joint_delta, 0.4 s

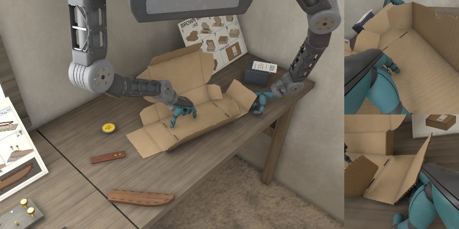R joints -6 50 -61 54 -15 44 84, 146 -345 6, -36 54 -76, 90 43 -12, 29, tips 16 17 107, 16 77 108, 6 43 75, -10 40 67. L joints -21 11 -47 80 16 -24 -37, 138 -49 13, 1 -1 -100, -34 94 -1, 70, tips 15 13 122, 15 -102 125, 6 -43 74, -10 -40 66. Torso joints 652. Base. Camera -913 240 966, 74 -17 -65, -21 -98 1

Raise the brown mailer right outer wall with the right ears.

R461514516580513433473499t500500500i500500500m500500500r500500500 L503497501483497503499485t500495501i500510502m500500500r499500500
